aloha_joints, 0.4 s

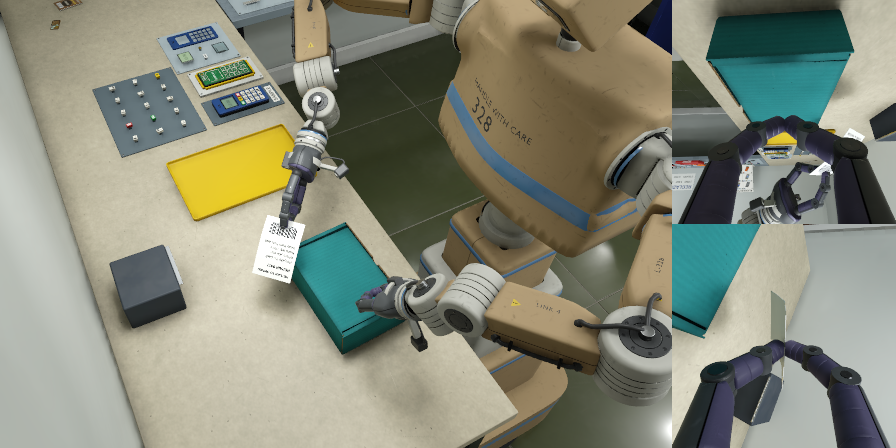R joints 94 49 -124 119 6 -26 86, 482 -118 169, 64 62 -45, 31 32 89, 0, tips 0 -6 145, 0 6 146. L joints 92 38 -100 103 -44 13 -19, 405 81 140, 2 -64 -77, 100 4 0, 0, tips 0 8 146, 0 -5 146. Torso joints 497. Base. Camera 750 552 1053, -31 -55 -78, -88 47 2
[1.609, 0.664, -1.738, 1.800, -0.759, 0.234, -0.332, 0.00, 0.000, 0.008, 0.146, 0.000, -0.005, 0.146, 1.634, 0.848, -2.156, 2.086, 0.102, -0.460, 1.510, 0.00, 0.000, -0.006, 0.145, 0.000, 0.006, 0.146, 0.497, 0.000, 0.000, 0.000]

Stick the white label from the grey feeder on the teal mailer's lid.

[1.610, 0.665, -1.737, 1.801, -0.760, 0.235, -0.331, 0.00, 0.000, 0.005, 0.144, 0.000, 0.000, 0.144, 1.691, 0.789, -2.154, 1.890, 0.001, 0.185, 1.364, 0.00, 0.000, 0.000, 0.142, 0.000, -0.005, 0.141, 0.496, 0.000, 0.000, 0.000]
